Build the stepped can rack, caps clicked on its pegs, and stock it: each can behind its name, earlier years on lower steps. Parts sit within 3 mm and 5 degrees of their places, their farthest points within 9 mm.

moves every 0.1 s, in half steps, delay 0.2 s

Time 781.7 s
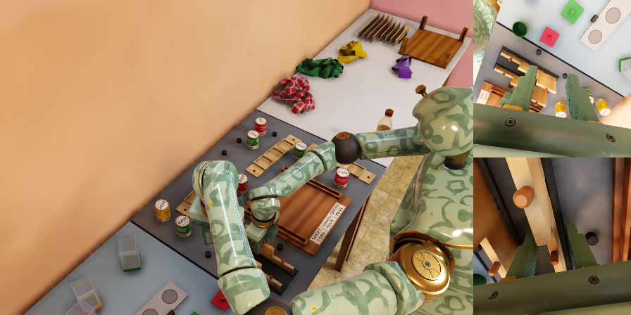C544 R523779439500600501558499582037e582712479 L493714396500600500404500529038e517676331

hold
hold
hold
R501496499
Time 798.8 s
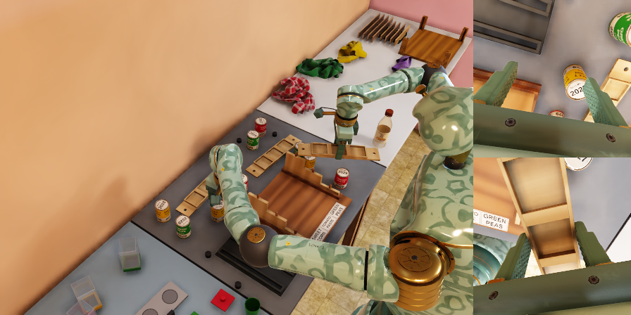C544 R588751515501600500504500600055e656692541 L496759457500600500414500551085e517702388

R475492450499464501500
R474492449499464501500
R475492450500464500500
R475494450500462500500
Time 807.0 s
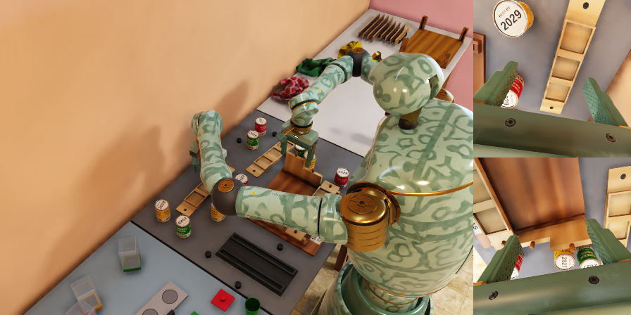C544 R553754510501600500421501561084e602692563 L481759494500600500416500555085e500702424

B511494498
B509495499
B507496499
B504498499
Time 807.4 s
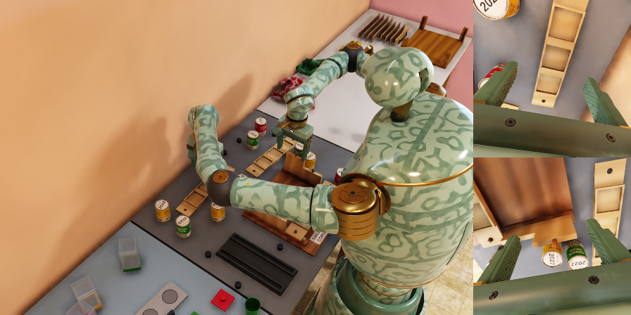C544 R550754516501600500421501561084e599692569 L478759501500600500416500555085e497702431

hold
hold
R495496522 L501514498
R486494548500502500500 L502534501
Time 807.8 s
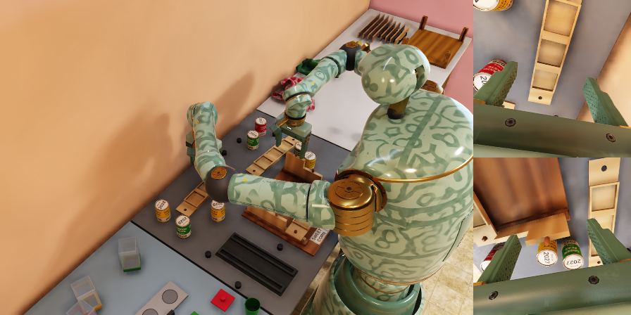C544 R549754518501600500421501561084e599692571 L477759503500600500417500555085e496702433

R478496573500504500500 L503548503
R474502587500506500500 L504554501
R474522590502506501500 L504550501502502501500
R476544582502506501500 L502538501
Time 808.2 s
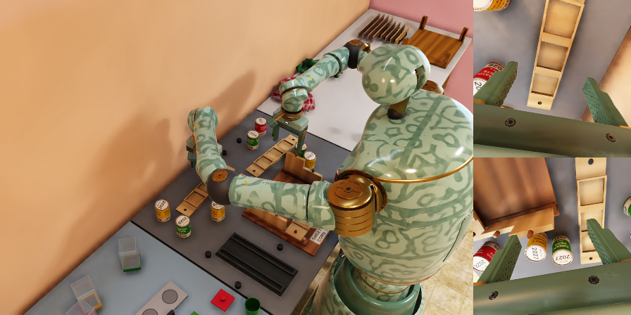C544 R546753527501600500422501562084e602690573 L478765503500600500417500555085e497706434

R481568560 L500518500
R488582539500504500500
R493574520500504503500
R498558509500504503500
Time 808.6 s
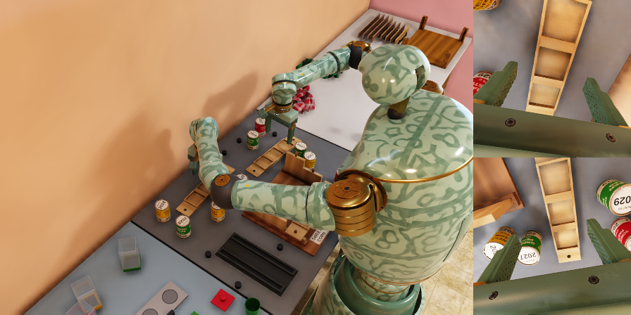C544 R541762545501600500424501565084e606694574 L478774503499600500417500556085e499710434

R502532501
hold
hold
hold
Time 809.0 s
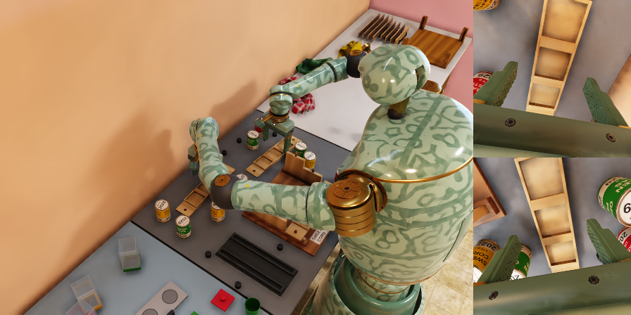C544 R541775548500600500426501567084e606701573 L478774503499600500417499556085e499710434

R500516500
R500534503501500498500
R500544503
R500542500
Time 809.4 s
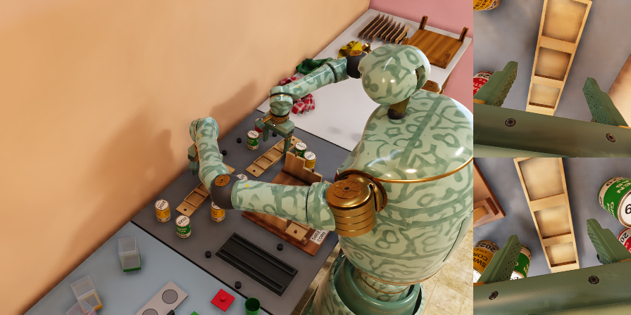C544 R541777548500600500426500567084e606701573 L478774503499600500417499556085e499710434

R500536500
R500524500
R500512500
hold
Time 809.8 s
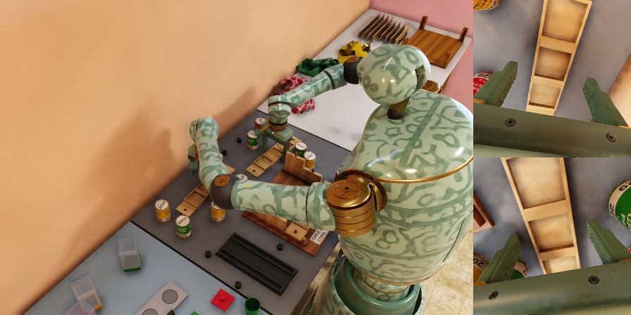C544 R541786548501600500426501567084e605706571 L478774503499600500417499556085e499710434

hold
R501498498500502500462
hold
hold
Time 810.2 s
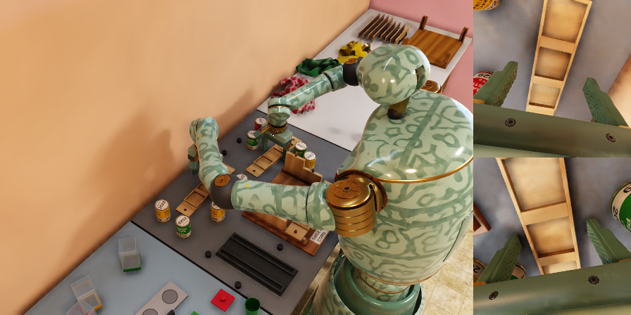C544 R541787548501600501426500567084e605707571 L478774503499600500417499556085e499710434

hold
R500496500500498500490
R501480498500498500490
R501458498
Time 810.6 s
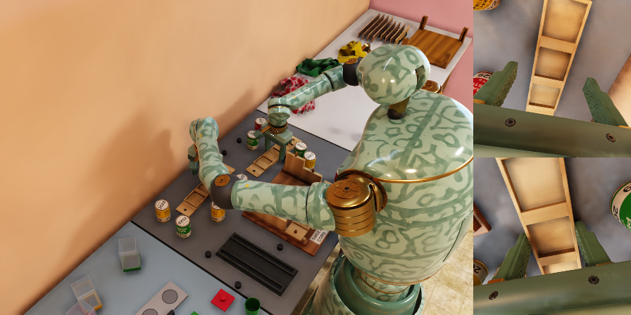C544 R541787548501600500426500568055e605707571 L478774503499600500417499556085e499710434

R503432497502498501500
R503414490500496500500
R506406477500496500500
R510408464500496500500
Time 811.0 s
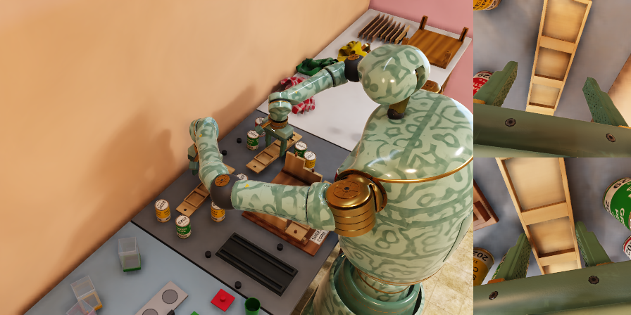C544 R541779548501600501426500567055e606703572 L478774503499600500417499556085e499710434

R514416446500496500500
R516430428500496497500
R518446413500496497500
R520462407500496500500
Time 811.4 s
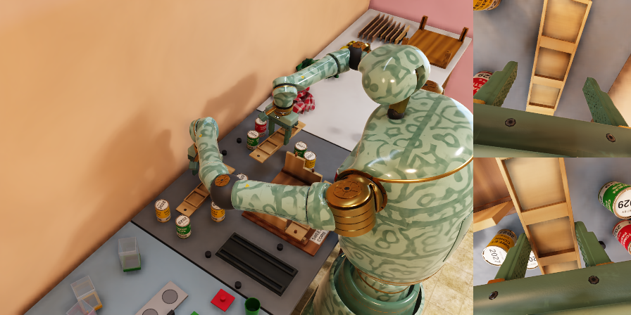C544 R542760541500600501424499565055e606693574 L478774503499600500417499556085e499710434

R521476400500494500500
R521484400
R520488399498496499500
R521490400497496500500
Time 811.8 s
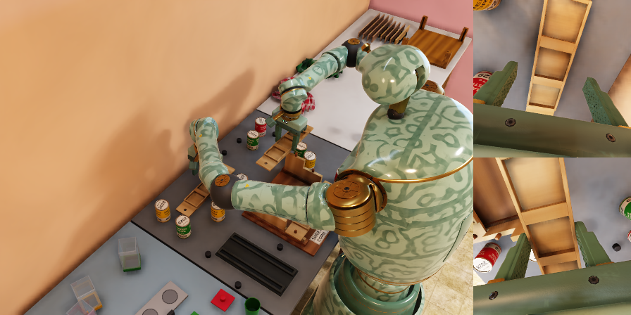C544 R546751521500600501422500562055e598689571 L478774503499600500417499556085e499710434

R521496400500496500500e441520455
R519508406500496500500e443526452
R515532423
R511550444499498502500
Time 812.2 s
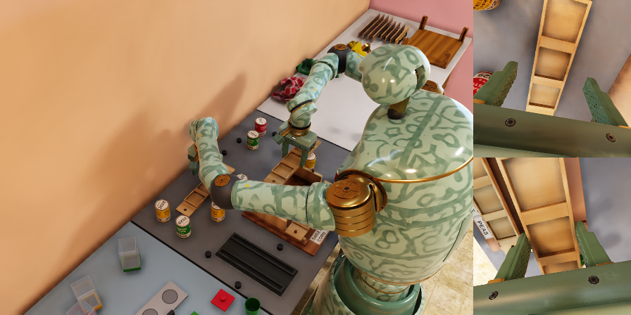C544 R550749500500600501420500560055e586691562 L478774503499600500417499556085e499710434

R506554468499498502500 L502500501
R502548486
R501528496
R501508498
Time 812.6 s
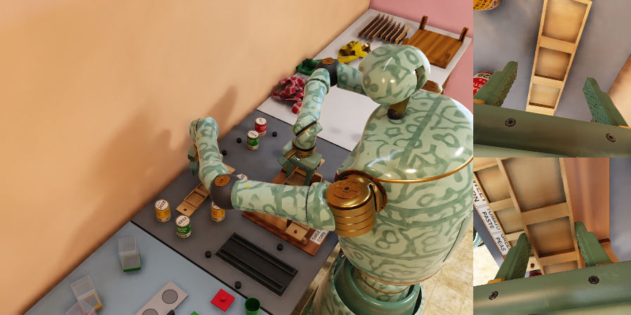C544 R553759487500600501419500558055e579698554 L478774503499600500417499556085e499710435

L501498498
hold
hold
R500502500
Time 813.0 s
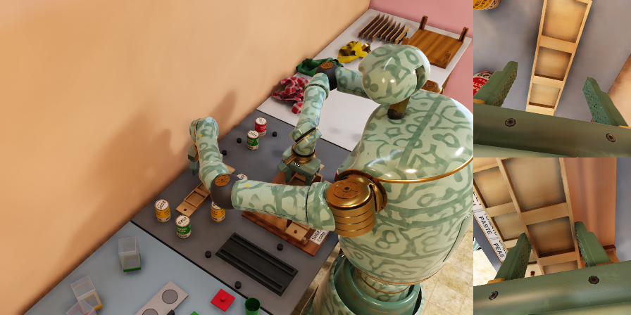C544 R553762486500600501419500558055e579701554 L478774503499600500417499556085e499710435

R498508499498500499500
R500514497
R501518498
R500516500
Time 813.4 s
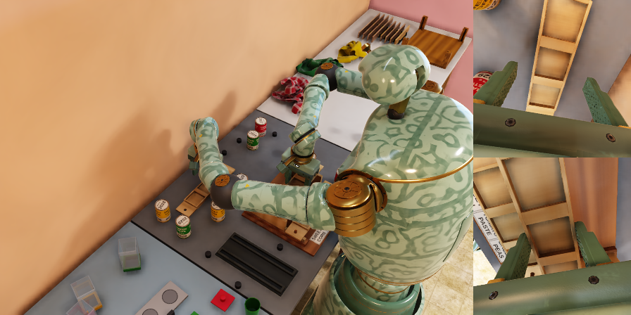C544 R553764486501600500419501558055e579701553 L478774503499600500417499556085e499710434

R500514500
R500512500
R501512498
R501510498
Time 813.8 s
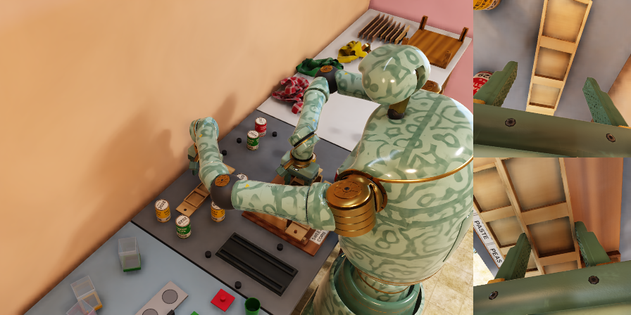C544 R553768486501600500419501558055e579704553 L478774503499600500417499556085e499710434

R500508500
R500504500
hold
hold
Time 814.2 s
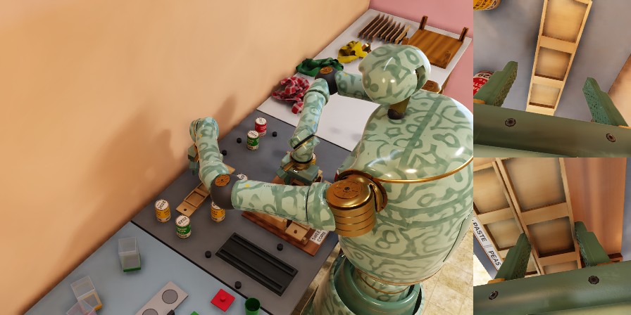C544 R553769486501600500419501558055e579705553 L478774503499600500417499556085e499710434

R500504500500500500511
hold
hold
hold
R500488500500504500500 L500508500
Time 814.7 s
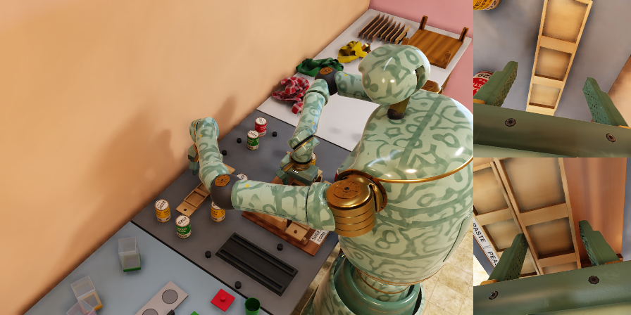C544 R553770486501600500419501558066e579705553 L478774503499600500417499556085e499710434

R500468503500508500500 L502524501
R496458517500516500500 L503538503
R489462538500524500500 L502546501
R481474557500530500500 L500542500
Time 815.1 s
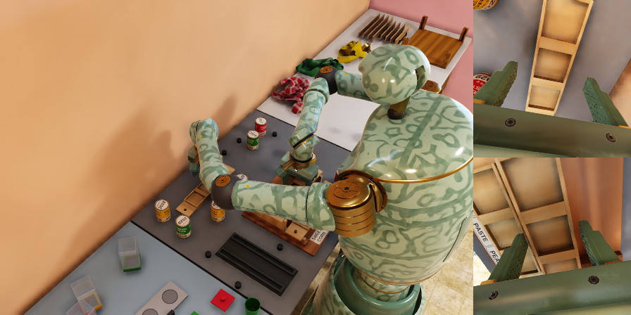C544 R552767486501600500420501561066e579704553 L478776503500600500417500556085e499711435

R475482570500534500500 L500532500
R473488576502536501480 L500520500500500500462
R473488576502534501500
R471488578500536500500
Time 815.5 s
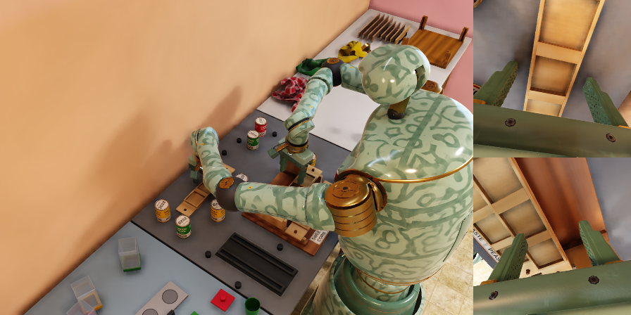C544 R548761498501600500435501576066e585700560 L478785503500600500417500556085e502716437

R473488576500536500500
R471488578500536500500e529498519
R473488579501536498500e526498516
R474488577503536500500
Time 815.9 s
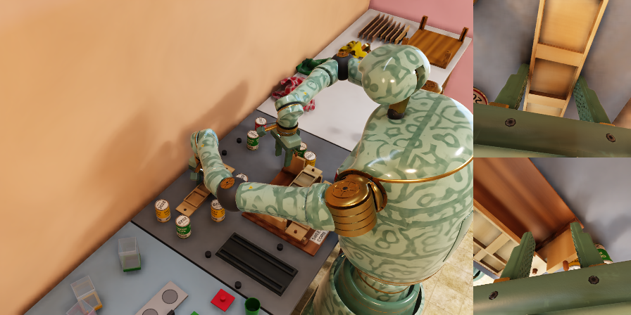C544 R542759515501600499458501591046e593698566 L478786504500600500417500556056e503716437

R473488576502536501500
R473488576502536501500 L501488498
R473488576502536501500 L501470498
R473488576502536501500 L507446498
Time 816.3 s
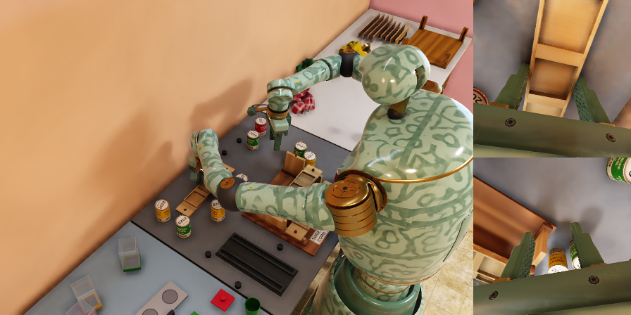C544 R536756532501600500484500599046e598697569 L478786504500600500417500556056e503716437

R474488575500534500500 L515424497
R477490564500530500500 L529414496
R482492550502522501500 L546414492e475456479
R489494532502514501500 L566424490e478458479
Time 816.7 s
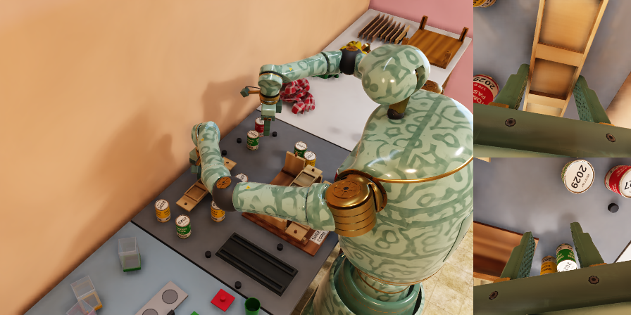C544 R530754549501600500511500599046e599695570 L479776504499600500417499556056e499712434

L581438487
L592454486498502499500
L598464486
L601470486
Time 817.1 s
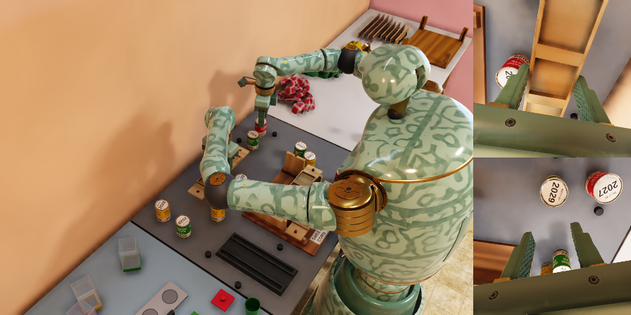C544 R528753556501600500522500597046e599695570 L492760502499600501417499556056e495704430

L600472487
L602472487
L601472486
L594478488498502499500
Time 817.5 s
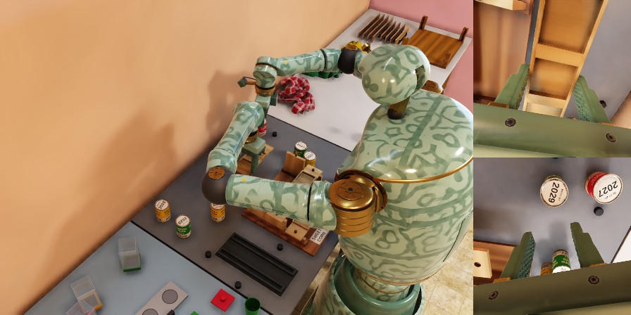C544 R528753556501600500522500598046e599695570 L513753499499600501418499557056e494699430

L581486490
L562502492
L538522495
R500498500 L520524498
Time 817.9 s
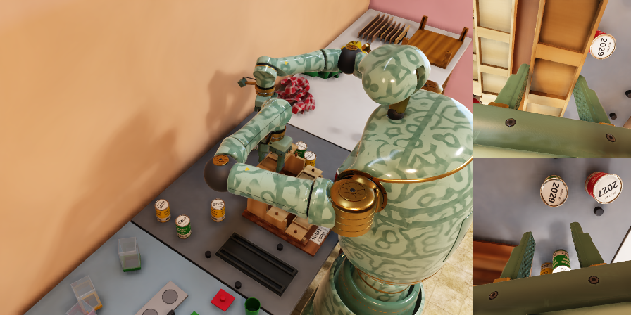C544 R528753556501600500522500598046e599695570 L533749497499600500418499557056e495693436

L508512499
L501502498
hold
hold
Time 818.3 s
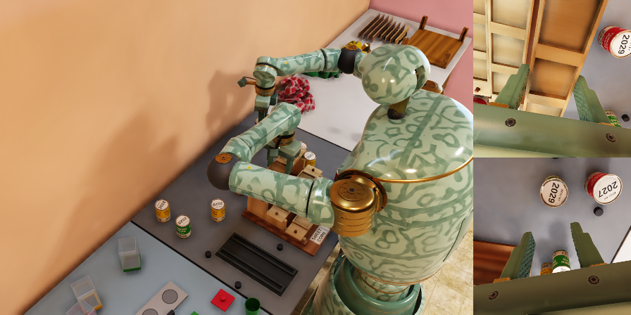C544 R528753556501600500522500598046e599695570 L538753497500600500418500557056e497696438

hold
L502502501
L502508504501500498500
L500514503
L500516500e503522497
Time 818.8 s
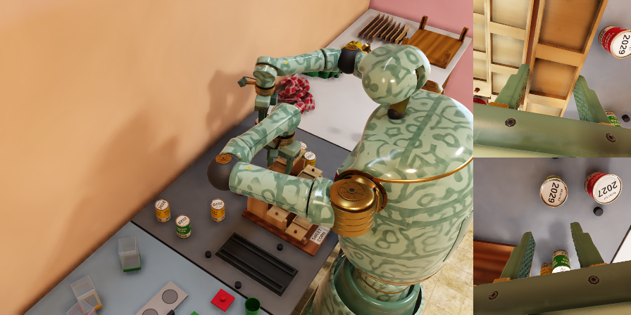C544 R528753556501600500522500598046e599695570 L538753497500600500418500557056e497696438

L501516498
L503514500
L500512500
L500512500
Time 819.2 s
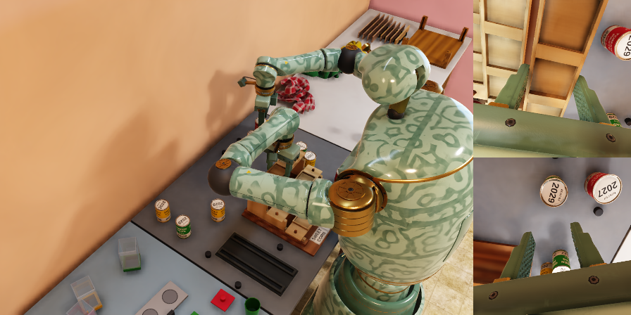C544 R528753556501600500522500598046e599695570 L538757497500600500418500557056e497700437

L501510498
L501508498
hold
L501506498
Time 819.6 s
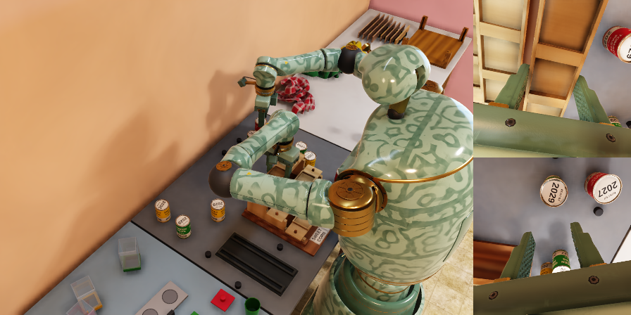C544 R528753556501600500522500598046e599695570 L538760497500600500418500557056e498702437

R500500500
hold
L501506498500500500511
hold
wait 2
